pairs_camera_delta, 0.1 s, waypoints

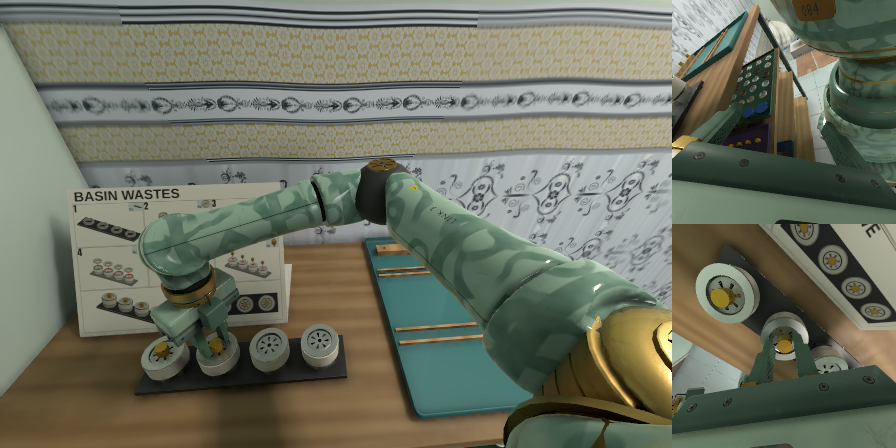R -210 202 473, 0 84 54, 53 -46 71, 26. L -142 434 293, 84 21 50, -6 95 -31, 110. Base. Head -43 33. Camera 505, 0 -84 -54

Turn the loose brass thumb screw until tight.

R: position x=+1 y=+0 z=+1 rotation rx=-0.1 ry=-34.9 rz=-22.7 | L: position x=+0 y=-1 z=+0 rotation rx=+0.6 ry=+0.0 rz=+0.5 | base forward=+0 left=+0 turn_left=+0.0 | head pan=+0.1 tilt=+0.4
